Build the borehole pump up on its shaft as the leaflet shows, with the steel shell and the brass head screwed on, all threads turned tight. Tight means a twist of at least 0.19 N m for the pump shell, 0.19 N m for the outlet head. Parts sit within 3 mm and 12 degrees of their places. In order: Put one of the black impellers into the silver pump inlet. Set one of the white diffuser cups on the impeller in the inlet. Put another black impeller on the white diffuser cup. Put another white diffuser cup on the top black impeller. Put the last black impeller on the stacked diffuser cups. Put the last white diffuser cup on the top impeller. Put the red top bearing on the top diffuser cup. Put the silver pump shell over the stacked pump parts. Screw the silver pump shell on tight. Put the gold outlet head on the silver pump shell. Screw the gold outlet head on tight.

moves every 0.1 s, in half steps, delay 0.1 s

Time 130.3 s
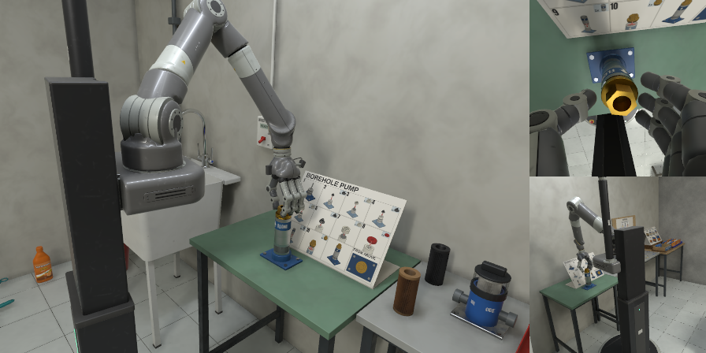C518 R518614530507599492565489425057t500459676i530538678m500539678r470538678e454467527

R495500494500388500500
R497498495501388502500
R501498493501390502500
R503500492501392502500
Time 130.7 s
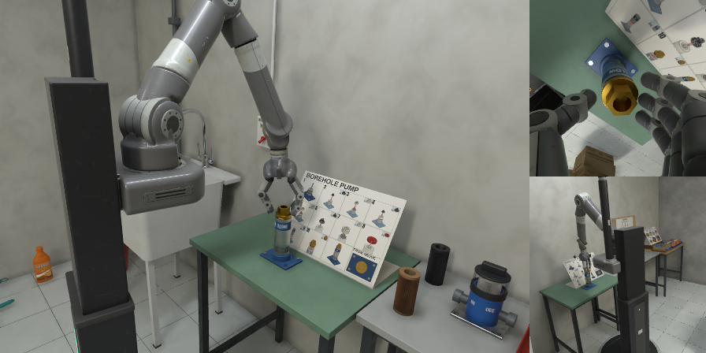C518 R517614529510599501599490502057t500459676i530538678m500539678r470538678e464459513

R502500495501394502500
R502498495501394502500
R504500494501394502500
R506500495501392502500
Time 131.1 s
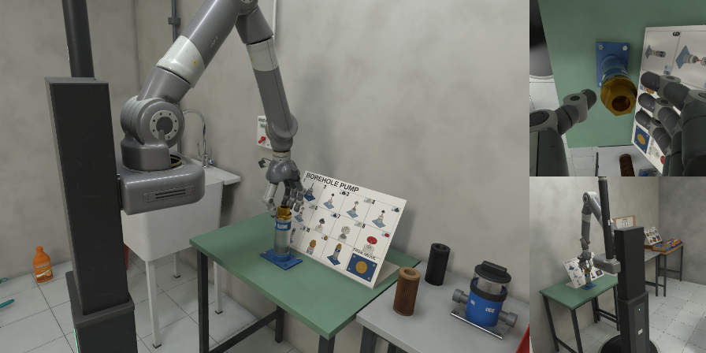C518 R517614528506599508565490575057t500459676i530538678m500539678r470538678e477456498

R507500496501390502500
R508500498501388502500
R506500499501388502500
R505502502501388502500
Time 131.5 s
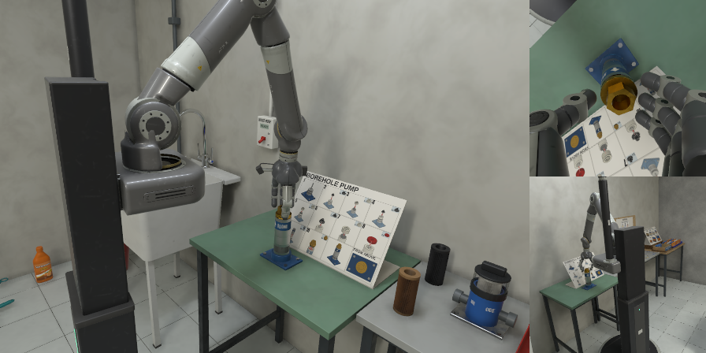C518 R518614528497599510485490598057t500459676i530538678m500539678r470538678e488458485

R505502502501396502500
R505500502500412500500
R503500501500438500500t500508500i500493500m500493500r500493500
R498500501500472500500t500512500i500488500m500488500r500488500
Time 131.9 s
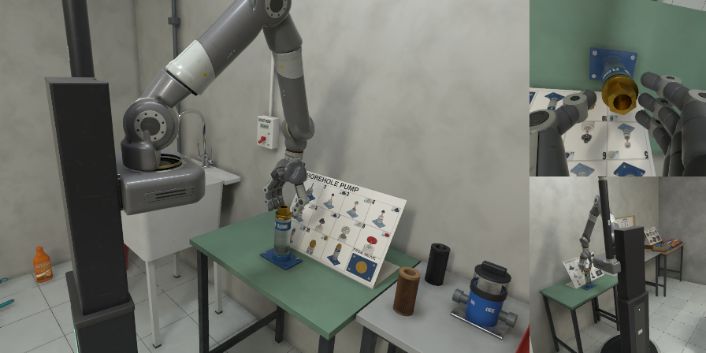C518 R519614528491599505423490562056t500459676i530538678m500539678r470538678e496463478

R500500500t500512500i500489500m500488500r500488500
Rt500512500i500488500m500493500r500488500
Rt500500499i500501500m500499500r500501500
Rt500502498i500502499m500498498r500502499
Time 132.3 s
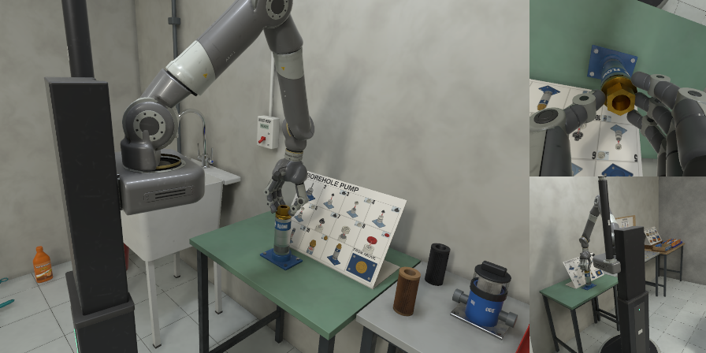C518 R519614528490599505418489557035t500472676i530524678m500531679r470524678e497464477

Rt500506497i500500499m500494498r500500499
Rt500510497i500496499m500492498r500496499
Rr500496499
Rt500509498i500494499m500489498r500494499
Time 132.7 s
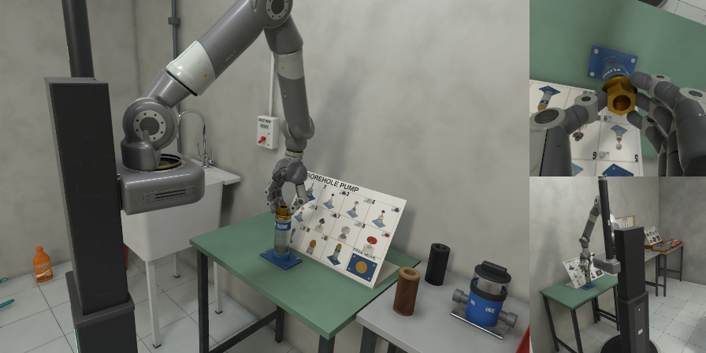C518 R519614528490599505419489557032t500476674i530524677m500531678r470524677e497464477

Rm500488498
Ri500496499m500487497r500496499
Rt500509497m500486497r500497499
Ri500498500r500498500
hold
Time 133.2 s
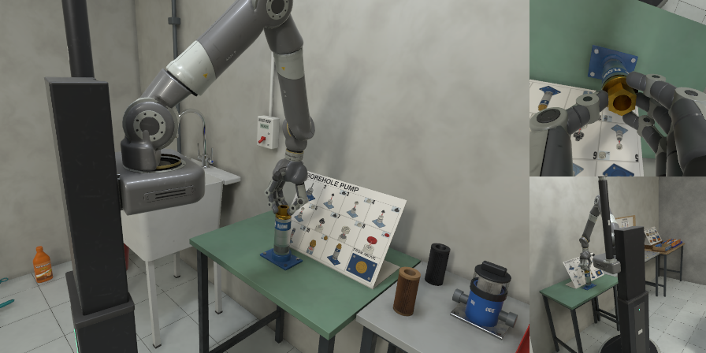C518 R519614528490599505419489557031t500477674i530519676m500531678r470518676e497464477

Rm500485497r500499500
R500500500500504500500t500510497i500499500
R500500500500528500500
R497500499500560500500
R495500498500586500500
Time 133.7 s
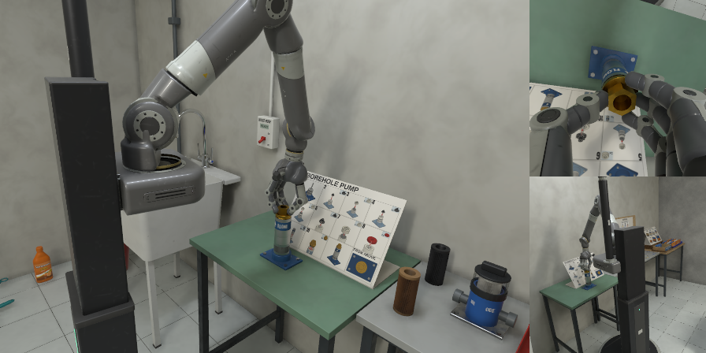C518 R519614528491599506424489565031t500477674i530518676m500531679r470518676e496463477

R495502498500604500500
R493502499500612500500
R494500501499614498500
R495502503497614499500
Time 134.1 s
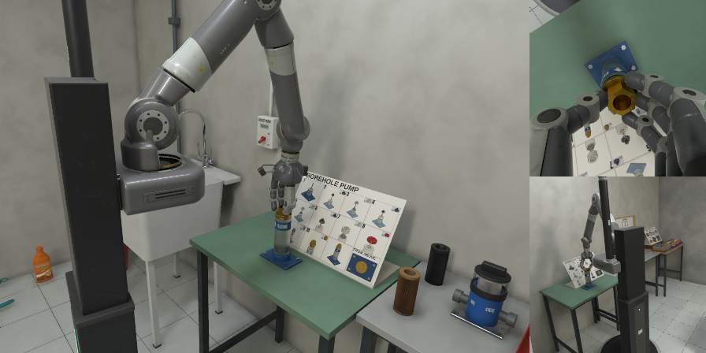C518 R518614527497599511490489599031t500477674i530517676m500531679r470518676e490459483

R495502503498612501500
R496500504500610500500e444494566
R496502506499610498500
R496502506497608499500
